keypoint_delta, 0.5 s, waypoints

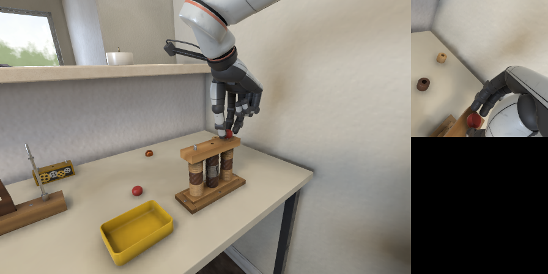R 61 176 524, -2 100 1, 58 0 82, 33, tips 21 39 177, 34 93 178, 9 94 178, -14 57 93, -30 55 85. Base. Camera 360, 0 36 93, 100 1 0

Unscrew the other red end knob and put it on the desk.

R498502502486501542521501454t500501500i500500500m500501500r500500500l501500500 B500500500
